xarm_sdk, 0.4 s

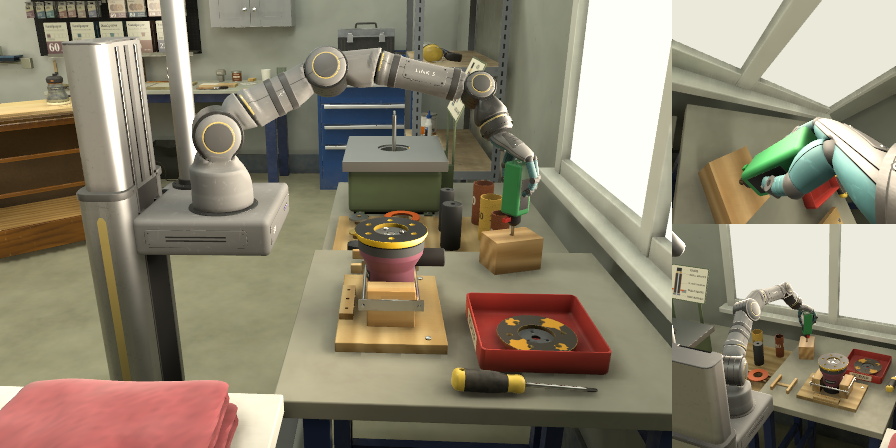R 679 -35 171, 1 -1 -100, 64 -77 2, 36, tips 13 14 104, 17 64 105, 4 63 105. Base. Camera 397 -1211 521, -7 94 -34, 100 7 -2
arm.set_servo_cartesian([678.5, -34.7, 171.3, 179.0, 0.1, 39.9])
arm.set_gripper_position(384)
arm.move_thumb(12.8, 14.4, 104.2)
arm.move_index(17.2, 63.5, 104.6)
arm.move_middle(3.5, 63.4, 104.8)
base.move(0.0, 0.0, 0.0)

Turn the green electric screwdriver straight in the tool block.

arm.set_servo_cartesian([678.5, -34.7, 174.2, 178.9, 0.2, 58.5])
arm.set_gripper_position(228)
arm.move_thumb(14.8, 42.3, 96.2)
arm.move_index(17.7, 49.7, 102.6)
arm.move_middle(3.7, 50.8, 101.8)
